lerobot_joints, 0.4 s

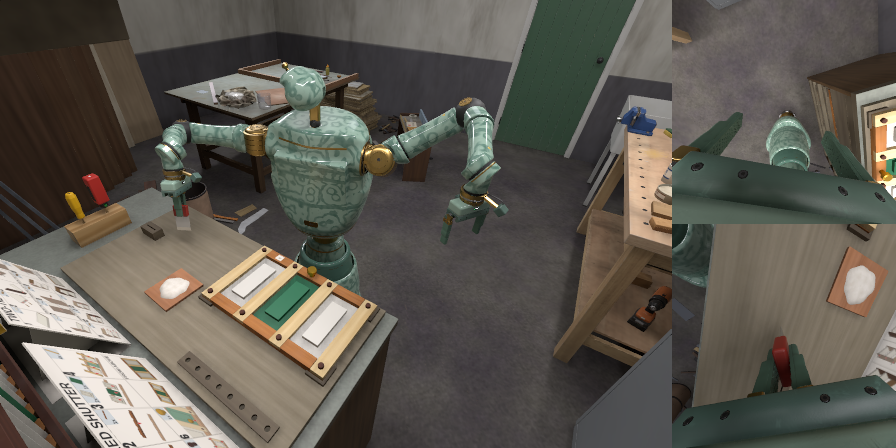R joints 101 86 -81 126 124 -104 -32, 411 -375 152, 22 7 -97, 94 26 23, 15. L joints 41 131 -39 113 149 -91 67, 283 537 218, 0 0 -100, 70 -71 0, 110. Torso joints 284. Base. Camera 1123 444 827, -75 -26 -61, -34 94 1
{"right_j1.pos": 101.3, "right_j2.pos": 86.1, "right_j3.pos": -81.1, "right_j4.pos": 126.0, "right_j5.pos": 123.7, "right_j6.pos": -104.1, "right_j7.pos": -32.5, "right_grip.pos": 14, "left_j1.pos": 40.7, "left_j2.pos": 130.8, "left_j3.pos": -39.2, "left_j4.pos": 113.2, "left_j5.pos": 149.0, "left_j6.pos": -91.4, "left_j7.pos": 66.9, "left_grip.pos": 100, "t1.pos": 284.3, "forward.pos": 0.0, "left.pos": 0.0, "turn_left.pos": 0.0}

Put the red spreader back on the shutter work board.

{"right_j1.pos": 100.5, "right_j2.pos": 84.4, "right_j3.pos": -80.7, "right_j4.pos": 102.9, "right_j5.pos": 133.0, "right_j6.pos": -121.7, "right_j7.pos": -19.2, "right_grip.pos": 7, "left_j1.pos": 40.7, "left_j2.pos": 130.8, "left_j3.pos": -39.3, "left_j4.pos": 113.2, "left_j5.pos": 149.0, "left_j6.pos": -91.4, "left_j7.pos": 66.8, "left_grip.pos": 100, "t1.pos": 284.3, "forward.pos": -0.1, "left.pos": -0.2, "turn_left.pos": 0.0}
